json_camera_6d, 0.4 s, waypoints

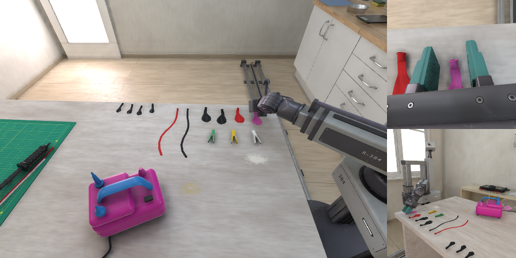R 295 -104 929, -3 -3 100, 100 -6 3, 38. Base. Camera 617, -2 -71 -70
{"arm": {"position": [0.295, -0.104, 0.929], "rotation": [-0.055, -0.998, -0.029, 0.998, -0.056, 0.026], "gripper": 0.038}, "base": [0.000, 0.000, 0.000]}

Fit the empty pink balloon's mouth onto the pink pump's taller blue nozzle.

{"arm": {"position": [0.295, -0.099, 0.935], "rotation": [-0.056, -0.998, -0.027, 0.998, -0.056, 0.026], "gripper": 0.038}, "base": [0.000, 0.000, 0.000]}
